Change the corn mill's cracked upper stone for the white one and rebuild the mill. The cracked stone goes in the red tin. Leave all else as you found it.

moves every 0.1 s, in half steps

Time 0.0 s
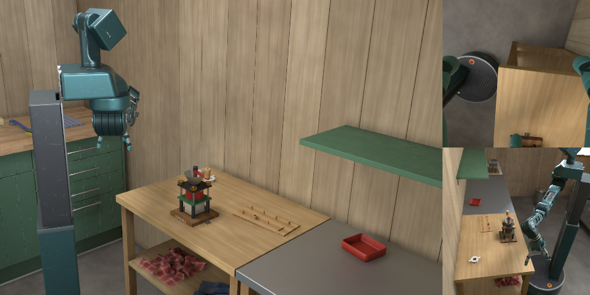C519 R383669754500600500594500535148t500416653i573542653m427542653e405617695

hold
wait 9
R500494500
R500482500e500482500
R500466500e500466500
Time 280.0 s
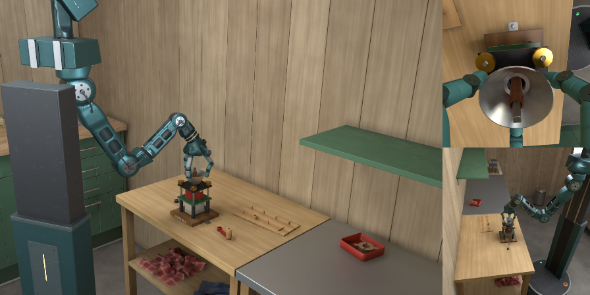C519 R477678689500600500401500486076t500452653i539522652m460523652e413655657

Ri490498498m509496498
Ri490498499m509496499
Rt500504499i493498499m507497499
Rt500501500i498499500m502499500
Rt500499500i501500500m499500500
Rt500499500i501501500
Rt500498500i502501500m499501500
Rt500497500i502501500m498501500
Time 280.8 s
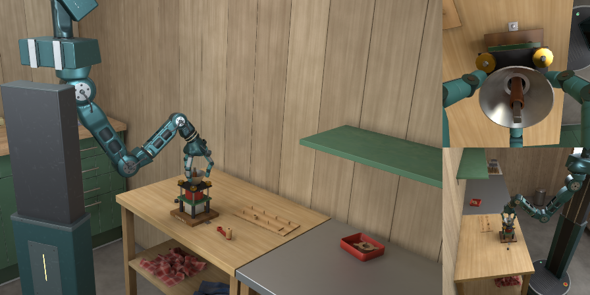C519 R477678689500600500401500486079t500451652i540523652m459524653e413655657

Rt500494500i506504500m495503500
Rt500490500i511506500m490506500
Rt500488500i512507500m488507500
Rt500492500
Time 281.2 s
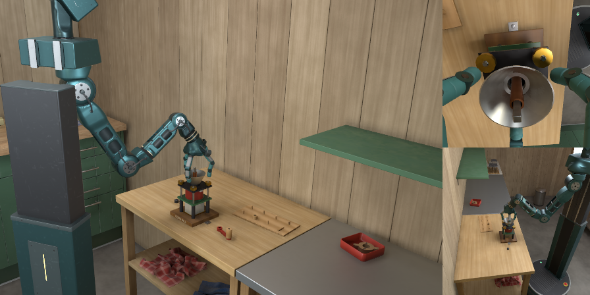C519 R477678689500600500401500486100t500441653i550529653m450529653e413655657

Rm496502500
hold
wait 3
R500490500
R500478500
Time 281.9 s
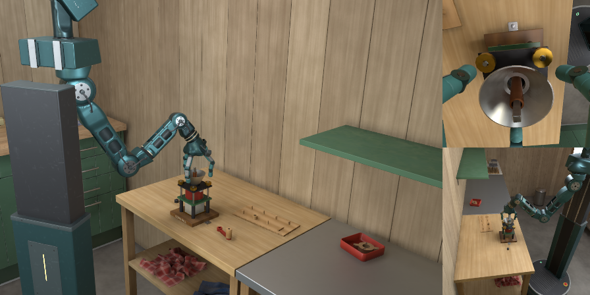C519 R477677689500600500401500486109t500437653i554531652m446531653e413655657

R500468500
R500466500
R500476500
hold
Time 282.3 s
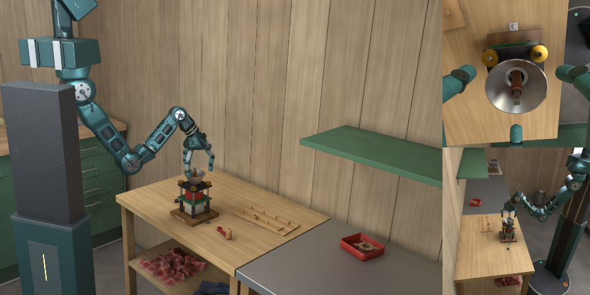C519 R477671689500600500401500486109t500437653i554531652m446531653e415653659

hold
hold
R517492495500502500500t500509500i495497500m504498500
R537484488500506500500t500515500i490494500m509495500
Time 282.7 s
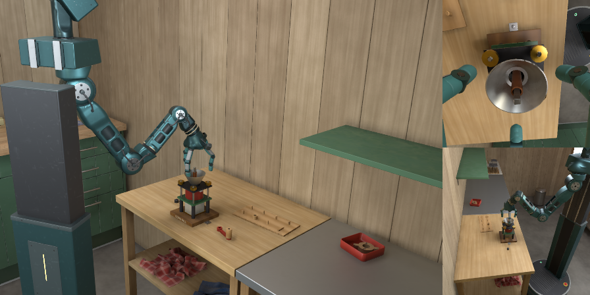C519 R479670689500600500401500487107t500439653i553531652m446531653e417653659

R564484480500512500500i489494500m510494500
R583492472500516500500t500506500i489494500m510494500
R588510465501518498500t500502500i489494496m510494498
R580532463500518497500t500503500i490494492m510494494
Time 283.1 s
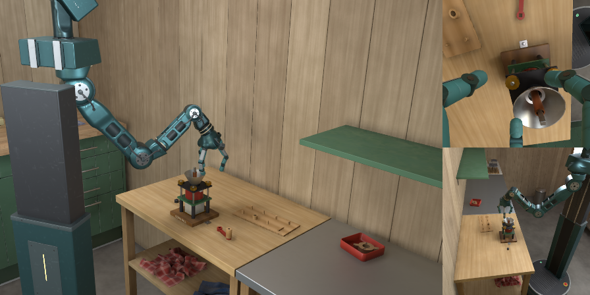C519 R494669683499600500400499497079t500451653i540523652m458524652e427647659

R563558458500518497500t500509494i490494487m510494489
R547578453500516497500t500512489i490494488m511494486
R528594451501512498500t500511487i496498493m509495489
R514602450t500511489i497498496m503498494
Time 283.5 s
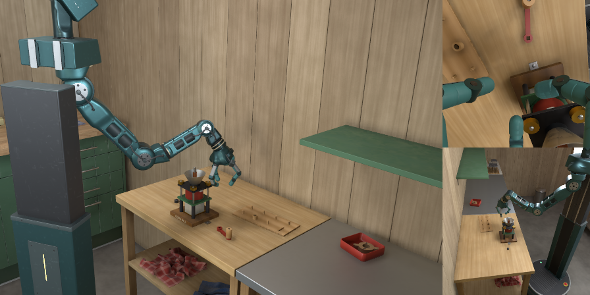C519 R505684674500600500400500509050t500464643i527516638m472516638e429646654

R502606448i497499499m503498499
R497602449500498497500t500502502i498499498m501499499
R493592454500496497500t500494505i498499500m502499500
R490580461t500499499
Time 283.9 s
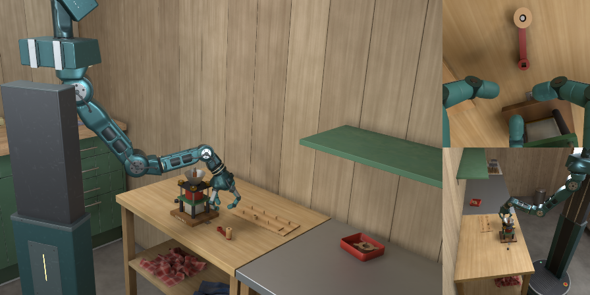C519 R506703664500600500400500508043t500469639i526515636m475515636e424651648

R491560470500496500500t500500498i499500500
R492542478t500504495i496498498m504498498
R496522489t500500499i499500500m501500500
R498508496t500501498i498499499m502499499
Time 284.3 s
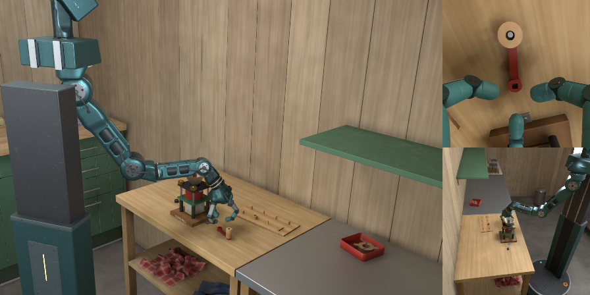C519 R504715658500600500400500506040t500469637i523514636m477513636e422653645

Rt500502500i502501501m498501501
hold
hold
hold
R499518502t500506500i496498500m504498500
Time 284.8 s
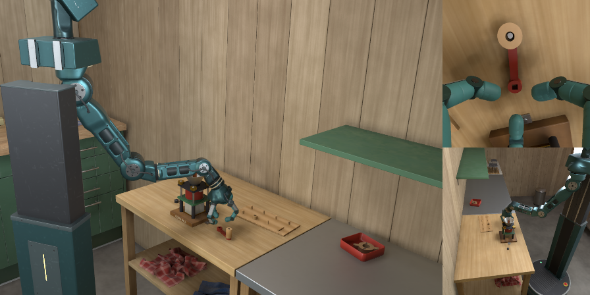C519 R504715658500600500400500506040t500471637i525514636m475514636e422653645

R499536504
R499542504i496498500m504498500
R500538503t500503500i496498500m504498500
R500530500t500503500i496498500m504498500
